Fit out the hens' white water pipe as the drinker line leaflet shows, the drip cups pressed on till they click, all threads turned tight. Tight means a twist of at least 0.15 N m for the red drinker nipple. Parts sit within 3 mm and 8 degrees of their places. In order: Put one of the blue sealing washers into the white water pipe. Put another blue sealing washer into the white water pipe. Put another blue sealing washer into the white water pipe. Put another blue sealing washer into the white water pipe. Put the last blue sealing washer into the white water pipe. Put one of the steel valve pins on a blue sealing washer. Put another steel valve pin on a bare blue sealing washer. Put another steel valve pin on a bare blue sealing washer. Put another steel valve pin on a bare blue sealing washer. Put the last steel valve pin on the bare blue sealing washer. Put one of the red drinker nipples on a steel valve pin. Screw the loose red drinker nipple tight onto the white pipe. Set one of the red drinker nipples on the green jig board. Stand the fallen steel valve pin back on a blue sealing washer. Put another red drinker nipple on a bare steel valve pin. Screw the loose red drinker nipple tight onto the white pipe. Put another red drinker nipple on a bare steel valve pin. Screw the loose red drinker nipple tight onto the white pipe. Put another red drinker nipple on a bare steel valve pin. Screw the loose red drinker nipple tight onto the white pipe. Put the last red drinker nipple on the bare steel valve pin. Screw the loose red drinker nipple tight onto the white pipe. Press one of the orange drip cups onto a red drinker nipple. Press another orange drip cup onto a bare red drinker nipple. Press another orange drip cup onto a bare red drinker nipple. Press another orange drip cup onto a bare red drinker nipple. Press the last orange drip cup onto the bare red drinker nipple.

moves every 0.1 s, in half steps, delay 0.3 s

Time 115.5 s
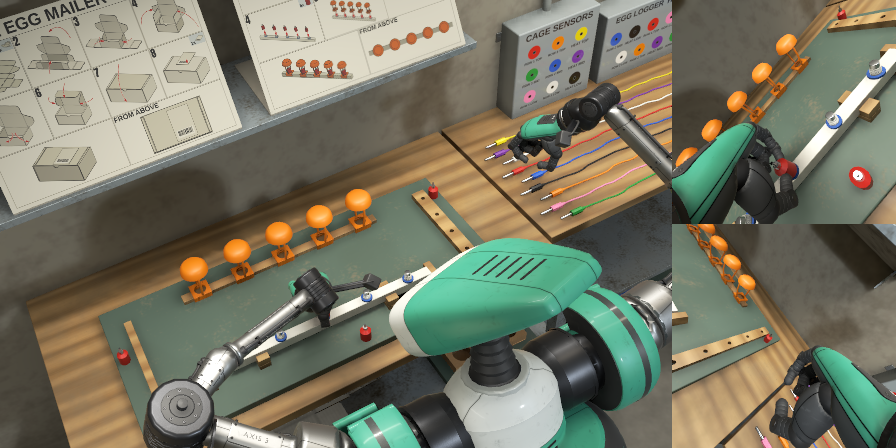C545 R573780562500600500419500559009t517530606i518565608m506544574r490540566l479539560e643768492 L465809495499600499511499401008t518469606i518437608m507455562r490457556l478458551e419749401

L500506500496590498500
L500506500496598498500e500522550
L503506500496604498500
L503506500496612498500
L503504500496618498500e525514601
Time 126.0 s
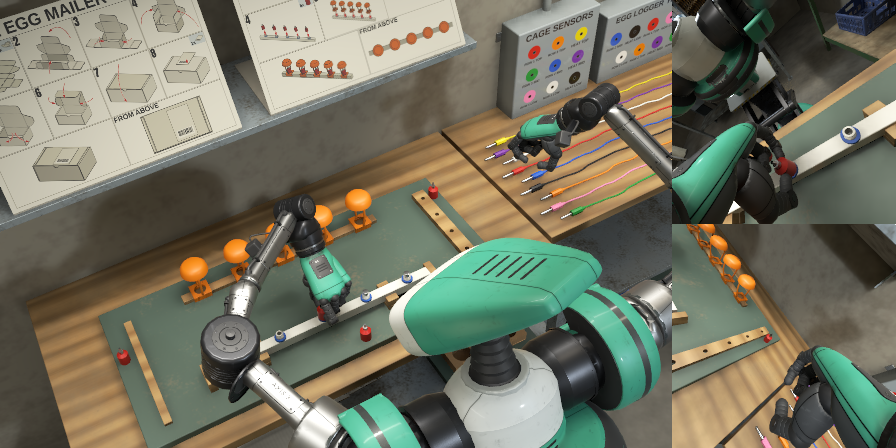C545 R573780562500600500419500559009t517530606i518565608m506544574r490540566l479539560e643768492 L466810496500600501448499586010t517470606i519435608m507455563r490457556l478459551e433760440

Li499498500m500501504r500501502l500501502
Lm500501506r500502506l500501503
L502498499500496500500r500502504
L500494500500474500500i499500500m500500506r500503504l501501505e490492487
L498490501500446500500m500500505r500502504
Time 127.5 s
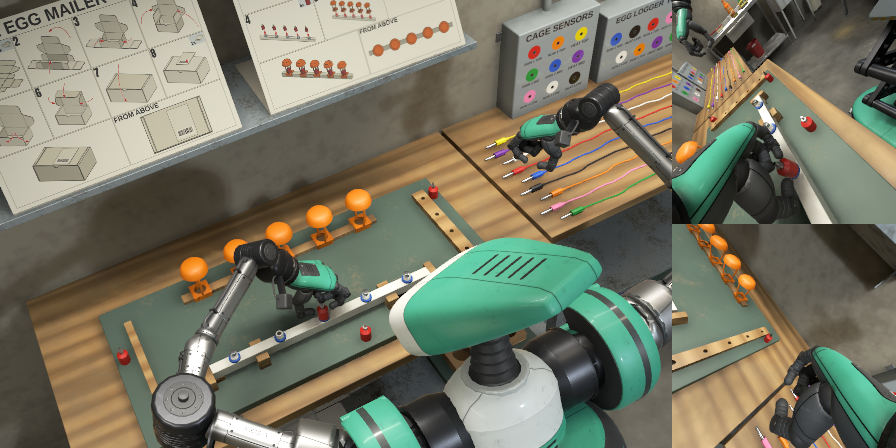C545 R573780562500600499419500559009t517530606i518565608m506544574r490540566l479539560e643768492 L464808496498600499410498456016t517475606i517432608m507457574r490460566l479461560e418758411

L499498498502408499500
L499498498502408499500e504486499
L499498498503408500500e500508520
L500500500503402500500
L502500499500392500500
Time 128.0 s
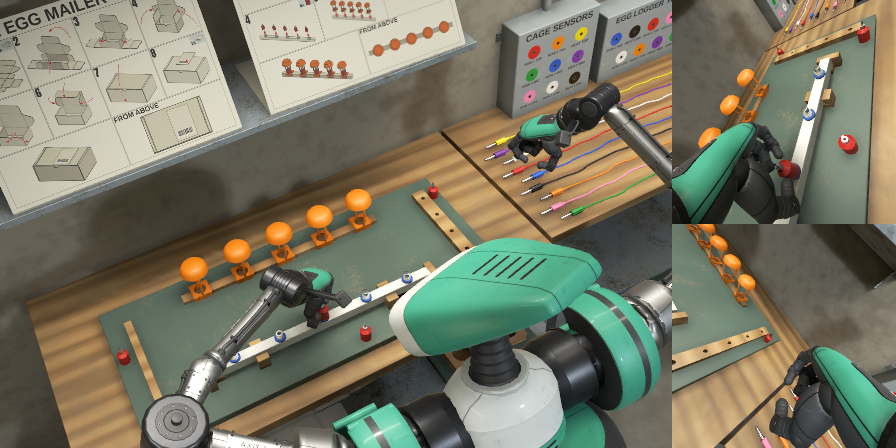C545 R573780562500600500419500559009t517530606i518565608m506544574r490540566l479539560e643768492 L464808496500600499476499403016t517475606i517432608m507457574r490460566l479461560e418751398

L502496499500384500500
L503496498500380500500
L505498496500380500500e560450605
L505500496500380500500
L505500496498380501500e571466592
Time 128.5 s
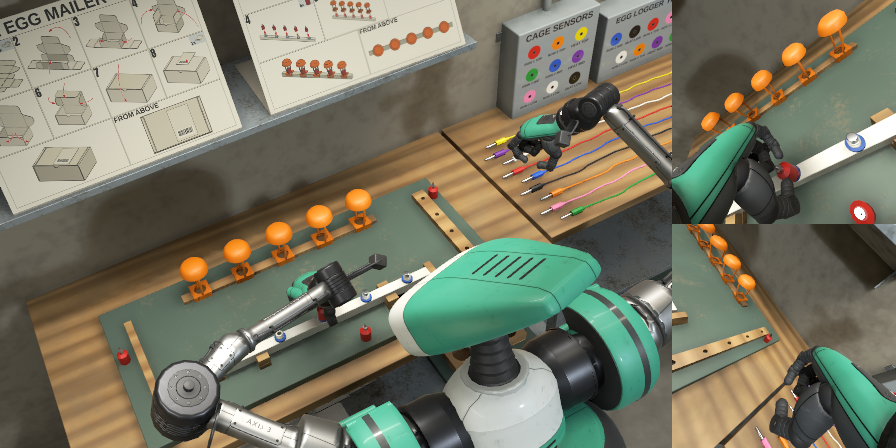C545 R573780562500600500419500559009t517530606i518565608m506544574r490540566l479539560e643768493 L464808495501600500563499422016t517475606i517432608m507457574r490460566l479461560e421747410

L505502496497382500500e578462579
L506500498497390500500e575462561
L506504498498406501500e560478548
L504506499498434501500e541488532
L500504500500468500500
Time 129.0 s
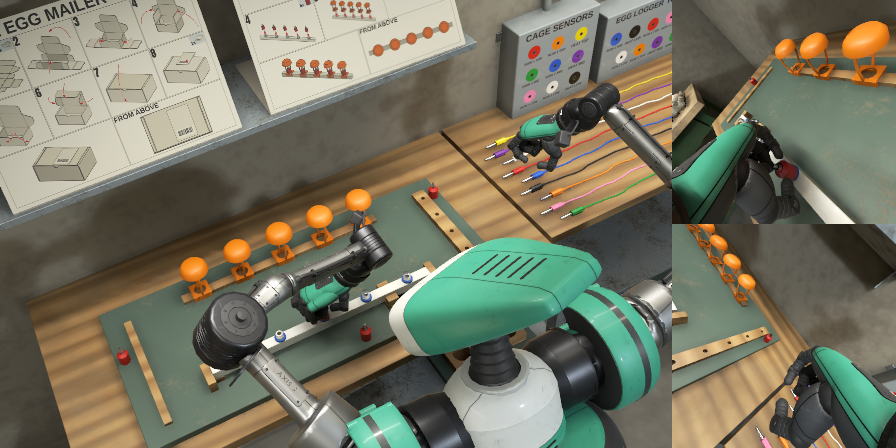C545 R573780563500600500419500559009t517530606i518565608m506544574r490540566l479539560e643768492 L465809495501600501599499516016t517475606i517432608m507457574r490460566l479461560e437737433

hold
L500502497499500498500
Lm499499500
L500500500
L500498500
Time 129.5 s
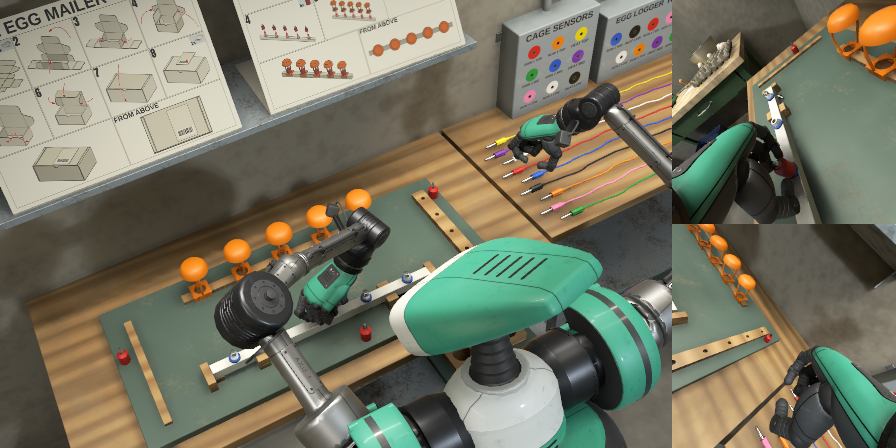C545 R573780562500600500419500559009t517530606i518565608m506544574r490540566l479539560e643768492 L465809494500600500585500553016t517475606i517432608m507457574r490460566l479461560e446734440

L500496500500512500500
L500492500500536500500
L500490500500564500500e485480466
L499494498500588500500e474480452
L496498498498602501500
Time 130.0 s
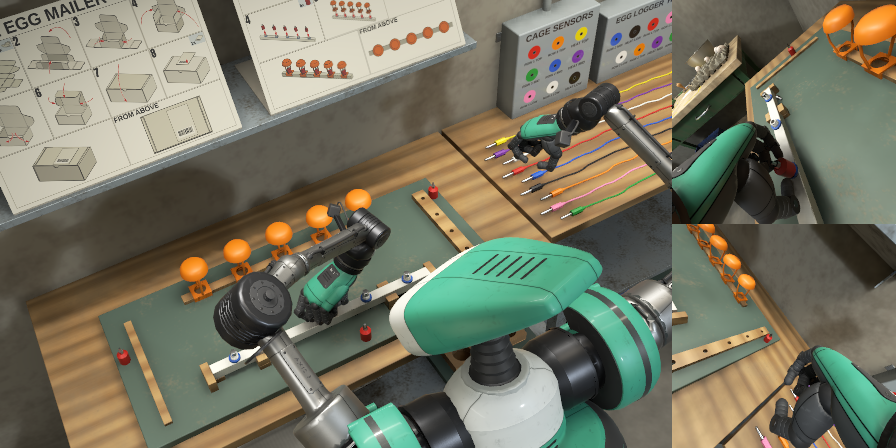C545 R573780562500600500419500559009t517530606i518565608m506544574r490540566l479539560e643768492 L465809495501600500588500548016t517475606i517432608m506456574r490460566l479461560e446734440

L496498498498608501500e437516432
L496498501500608500500
L497500502500608500500
L497502502501602502500
L497506500501586502500
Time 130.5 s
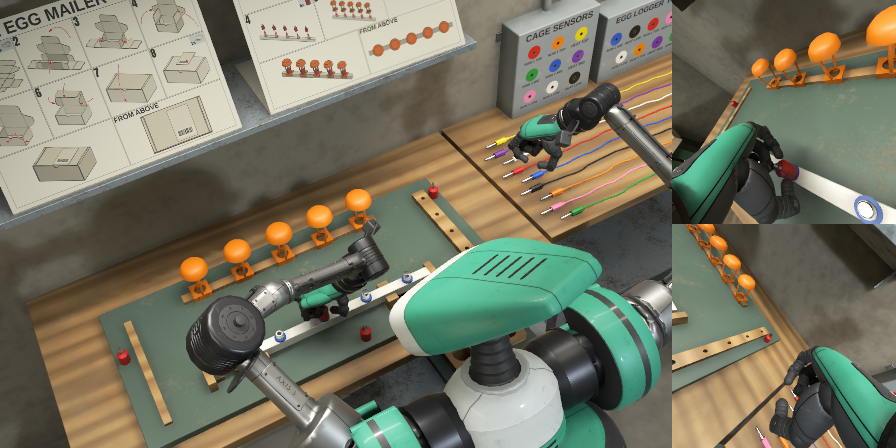C545 R573780562500600500419500559009t517530606i518565608m506544574r490540566l479539560e643768493 L465808494500600499594499467016t517475606i517432608m506456574r490460566l479461560e437732427

L497508500500560500500
L498506501500528500500
L500502500500508500500
L500500500
Le503496500
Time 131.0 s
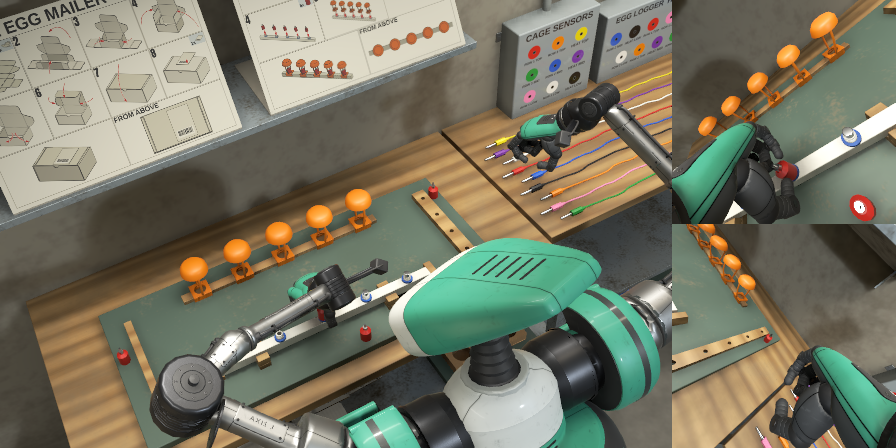C545 R573780562500600500419500559009t517530606i518565608m506544574r490540566l479539560e643768492 L464809495500600500548500412016t517475606i517432608m506456574r490460566l479461560e423742409

hold
hold
L498514494511500477500
L494526489520500460500
L493528488518500467500
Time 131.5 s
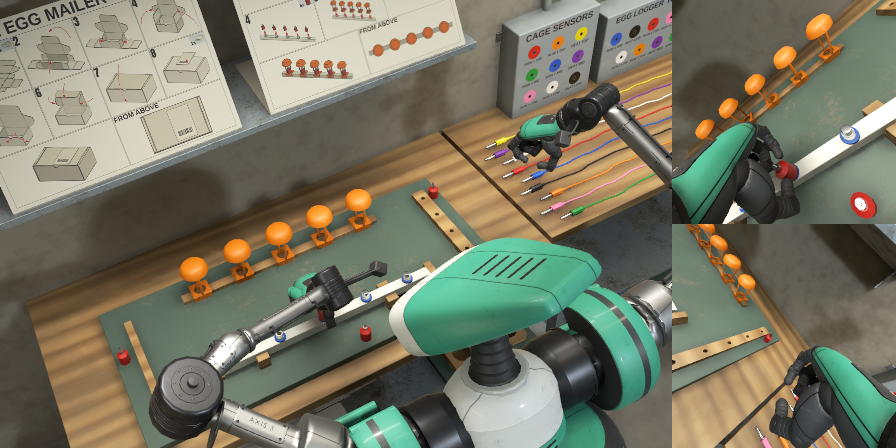C545 R573780562500600500419500559009t517530606i518565608m506544574r490540566l479539560e643768493 L464809495499600500547500412016t517475606i517432608m506456574r490460566l479461560e423742408

L498522494m501501501
hold
hold
hold
hold
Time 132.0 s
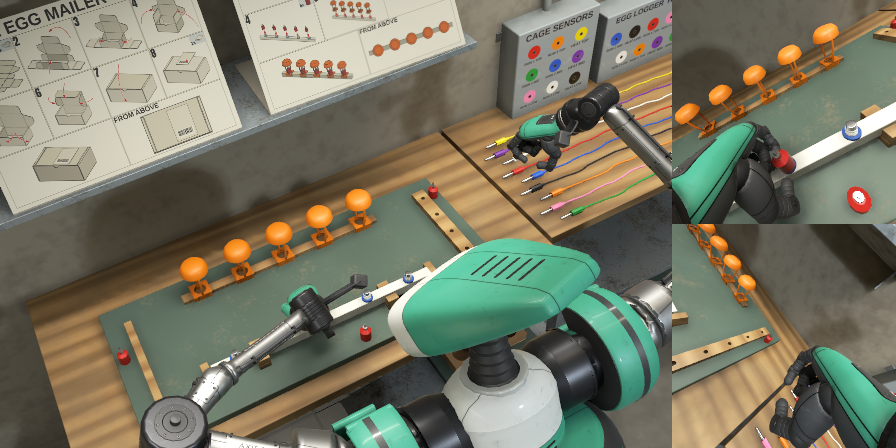C545 R572780562500600500419500559009t517530606i518565608m506544574r490540566l479539560e643768492 L465814494519598510547500411016t517475606i517432608m506456574r490460566l479461560e418752398

L500500500
hold
Lt501495500i501505500
hold
Li500505500
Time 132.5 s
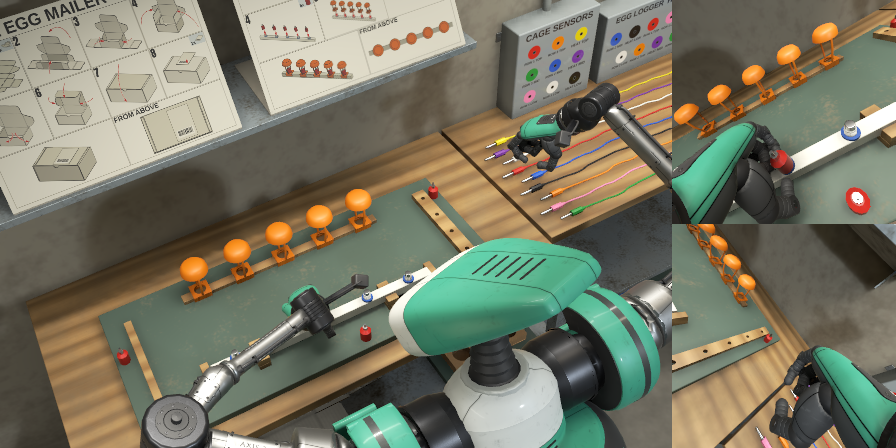C545 R573780562500600500419500559009t517530606i518565608m506544574r490540566l479539560e643768492 L465815494519598510547500412016t517475606i517432608m507457575r490460566l479461560e418752398

Lt500498500i500505500
Lt500502500i500501500
Lt500500499i501503498m500500499r500500499l500500499
Lt500496498i501505497m500500497r500500497l500500497
Lt500494497i501507496l501500497
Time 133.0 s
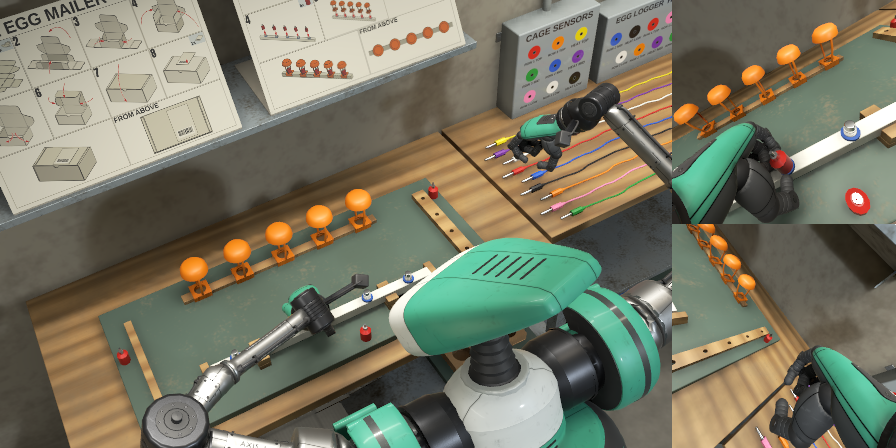C545 R573780562500600500419500559009t517530606i518565608m506544574r490540566l479539560e643768492 L465815494519598510547500412009t518471607i518437608m507457575r490460566l479461560e418752398

Lm500500497r500500497
Lt500493498i501509497m500500497r500500497l501499498
Lm500500497l500500498
Lt501494497i502509496m500500497r500500497l500500498
Lm500500497r499500497l500500498
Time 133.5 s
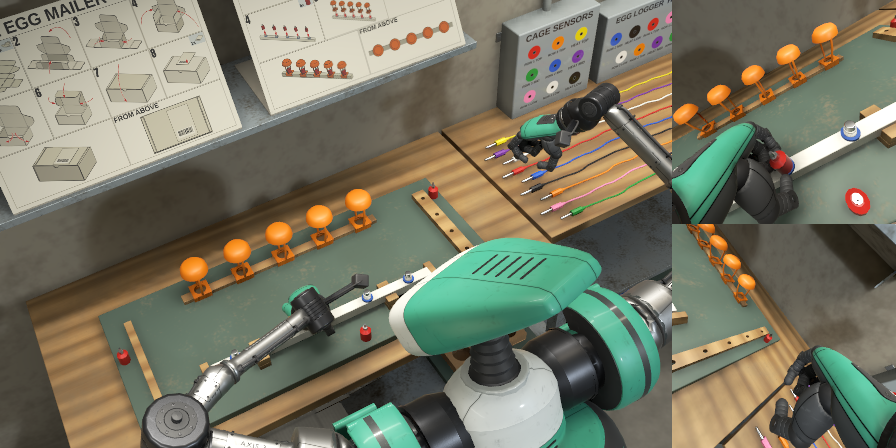C545 R573780562500600500419500559009t517530606i518565608m506544574r490540566l479539560e643768493 L465815494519598510547500412008t517470606i518437608m507457571r491460563l479461557e418752398

Lt501496498i501505498m500500499r500500499
Lt499500500i500501500m500500501r500500501l500500501
Lt499501500i499499500m500500502
Lt499502500i499498500
Lt500503500i500498500r500500501
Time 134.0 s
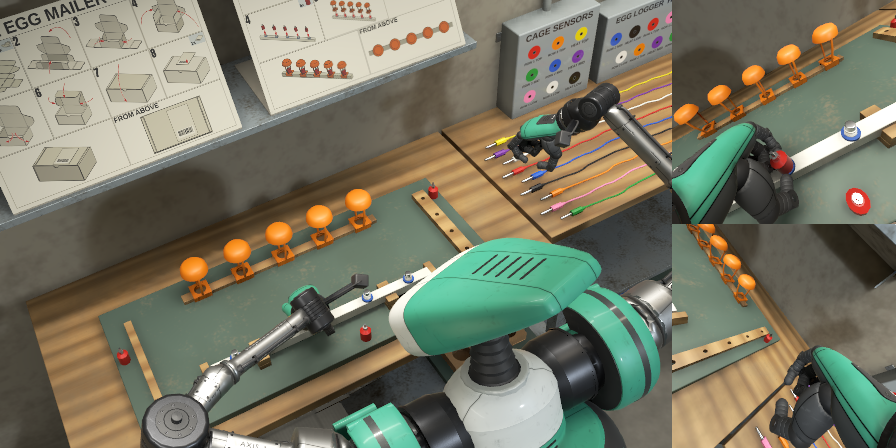C545 R573780562500600500419500559009t517530606i518565608m506544574r490540566l479539560e643768493 L465814494519598510547500412008t518470607i518437608m507457567r490460559l479460554e418752398

Lt500504500i500497500
Li500496500
Lm500500502r500500502l500500501
Lm500500503l500500502
Lm500500504r500500502l500501502
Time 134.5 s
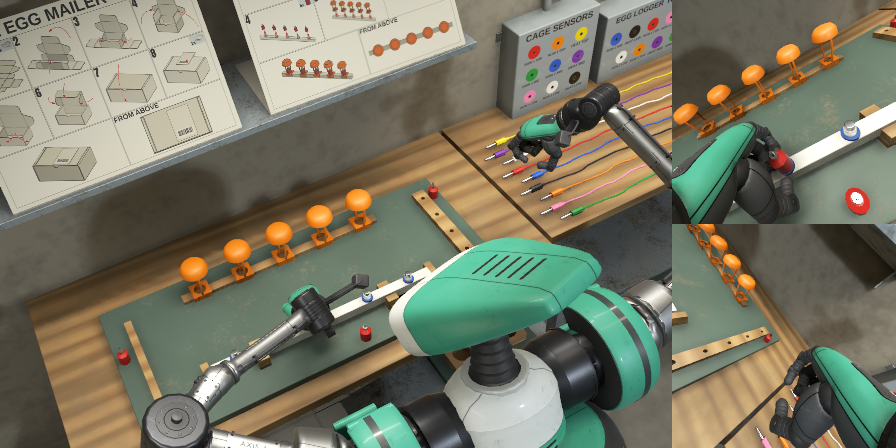C545 R573780562500600500419500559009t517530606i518565608m506544574r490540566l479539560e643768493 L465815494519598510547500412013t517474606i518434608m507457569r491460561l479460555e418752398

L499496498i500500499r500500502l501501502
L495494496m499500502r500500502l500500502e502492493
L497484500494500509500l500500502
L503472508484500529500r499500502
L508468511480500537500
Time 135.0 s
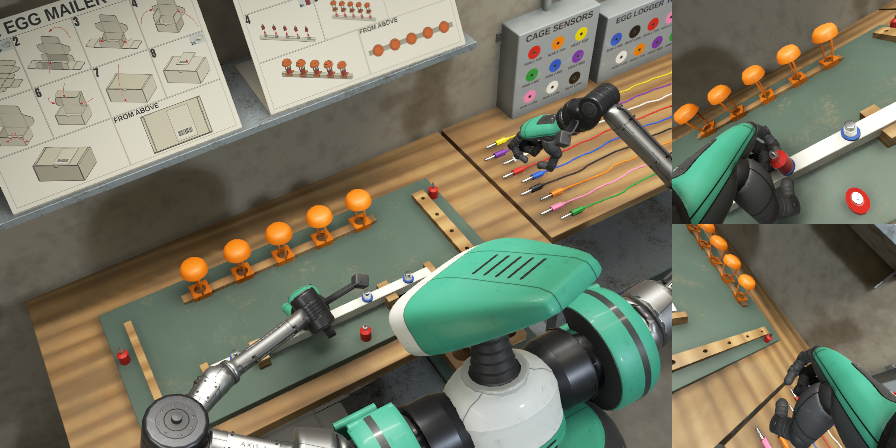C545 R573780562500600500419500559009t517530606i518565608m506544574r490540566l479539560e643768493 L465814494519598510547500412016t517475606i517432608m507457573r491460564l479461558e418752398

L508480507488498524500
L501494502496498508500
hold
L499500498
hold
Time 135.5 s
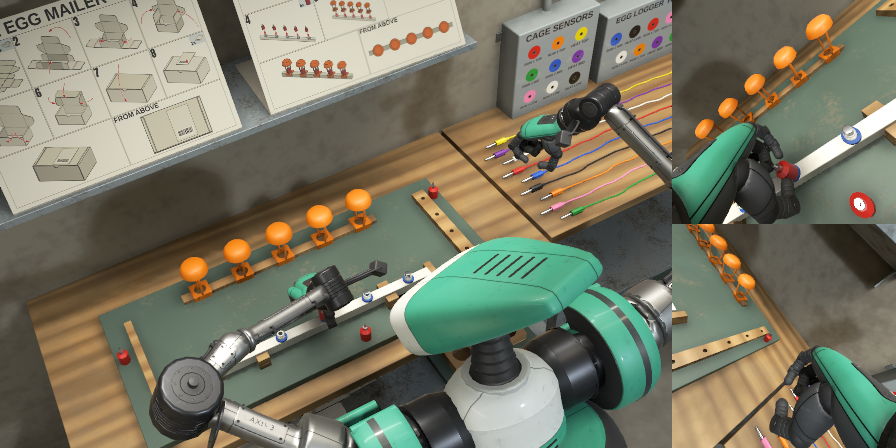C545 R573780563500600499419500559009t517530606i518565608m506544574r490540566l479539560e643768492 L465809495500600500547500412016t517475606i517432607m506457574r490460566l478461560e423742407

hold
hold
L500500500
hold
hold
L505494496500476500500
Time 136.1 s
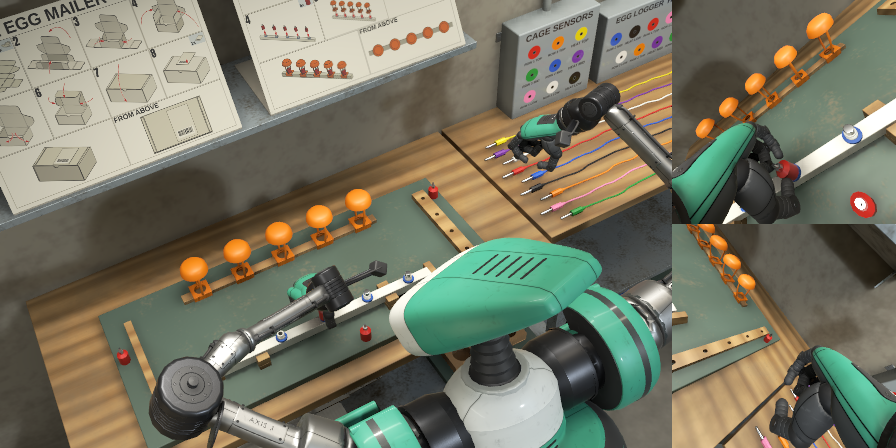C545 R573780562500600500419500559009t517530606i518565608m506544574r490540566l479539560e643768492 L464810495500600500547500412016t517475607i517432607m506457574r490460566l478461560e423742408

L506490495502448499500e527470543
L509490496502420499500e543460568
L509494498502404499500e555462584
L506500498500396500500e559474590
L503500500500392500500
L502500499500392500500e553498575
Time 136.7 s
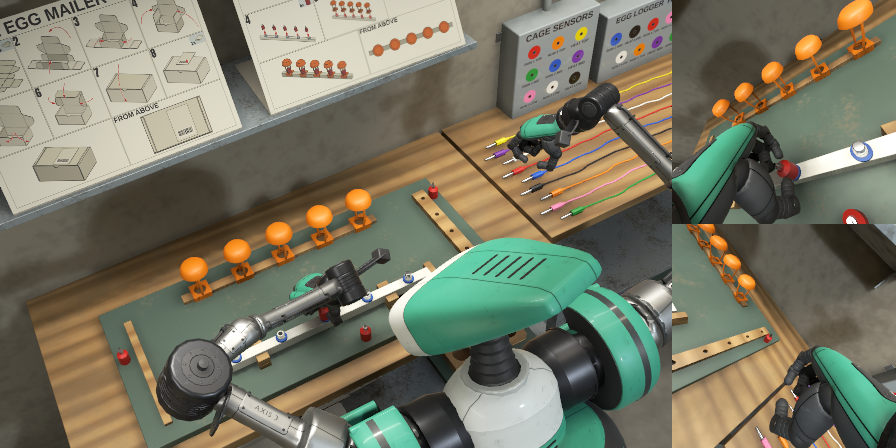C545 R573780562500600500419500559009t517530606i518565608m506544574r490540566l479539560e643768492 L465808494500600500573500432016t517475606i517432607m506457574r490460566l478461560e427737415

L502500499499396498500
L501504502499412498500e544500549
L501508502500430500500e539490533
L500506500501460502500e525490517
hold
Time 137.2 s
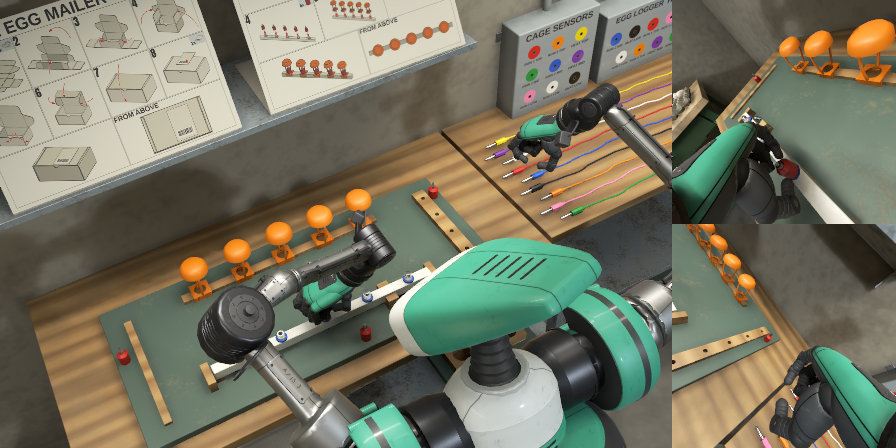C545 R573780562500600500419500559009t517530606i518565608m506544574r490540566l479539560e643769493 L466808494500600500598500519016t517475606i517432607m506457574r490460566l478461560e441735435

hold
hold
hold
L500498500500500500500
L499498498
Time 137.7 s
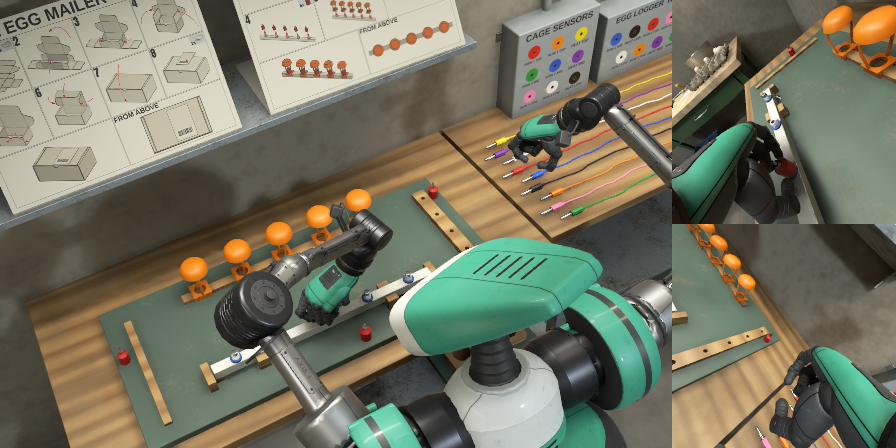C545 R573780562500600500419500559009t517530606i518565608m506544574r490540566l479539560e643768492 L466810494500600500587500549016t517475606i517432607m506457574r490460566l478461560e446734440

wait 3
Lt500497500i500502500
Lt500495500i500505500
hold
Li500505500
Lt501498500i501505500
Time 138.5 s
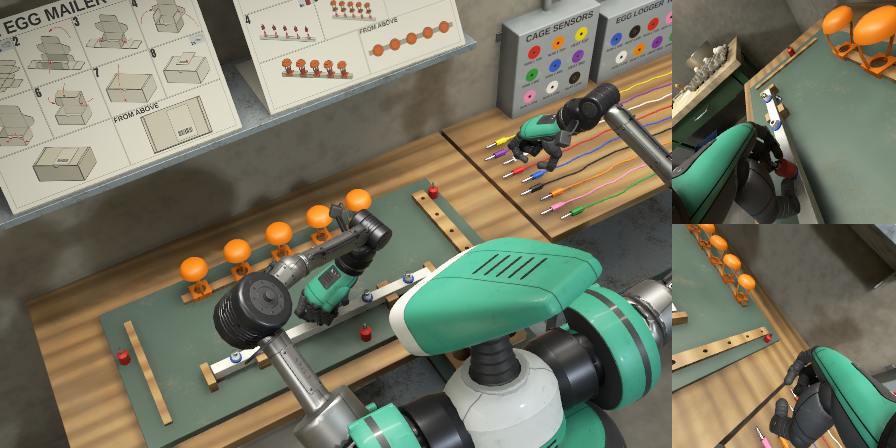C545 R573780562500600500419500559009t517530606i518565608m506544574r490540566l479539560e643768492 L466810494500600500587500549015t517475607i517432607m506457574r490460566l478461560e446734440

Lt501498498i501504498
Lt502487493i503514492m500499498r500499498l501499498
Lt502478487i504522485m501500497r500500497
L500498500500504500500t503475486i505524484m501500497l501500497
L501498502500526500500t503473484i505526482m500500497r500500497l501500497
L501500502500554500500m500500497r500500497
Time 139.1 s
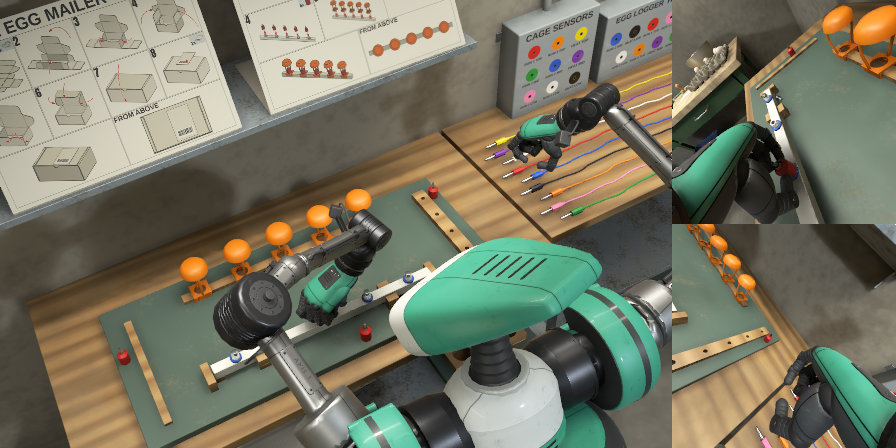C545 R573780562500600500419500559009t517530606i518565608m506544574r490540566l479539560e643768492 L465810494500600500587500549008t518470606i518437607m506457573r490460566l479461559e446734440

L500500500500584500500m500500497r500500497l500500498e474490462
L498500501498604501500m500500497r500500497l500500498
L498502501498614501500
L498502501498614501500m500500497r500499497l500499498e429528421
L498502501500614500500
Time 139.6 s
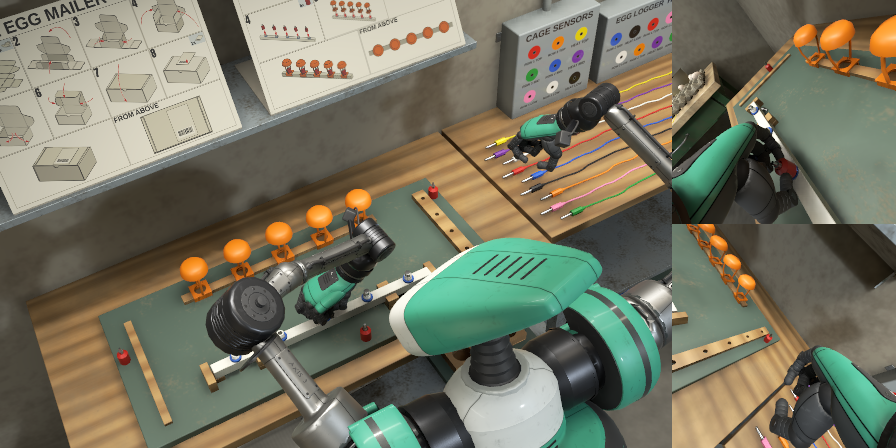C545 R573780562500600500419500559009t517530606i518565608m506544574r490540566l479539560e643768492 L465809494500600500599500517007t518468606i518437608m506457568r490460561l479460555e443732435

L498502504498614501500
L498502504498614501500i506527480m500499498r500499498l500499498e446548403
L498504504498614501500
L500504503498606501500
L500504503498598501500r500498499e479538451
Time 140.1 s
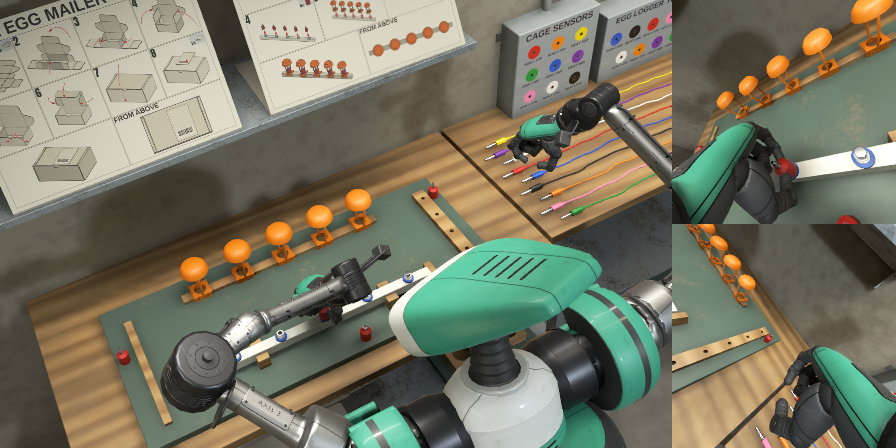C545 R573780562500600500419500559009t517530606i518565608m506544574r490540566l479539560e643768492 L465809494500600499566499425007t517468606i518437608m506457564r490459558l478459553e426739414

L500504503497592500500
L501506502497590500500
L501506502499590498500
L503506500497592500500
L503506500497596500500
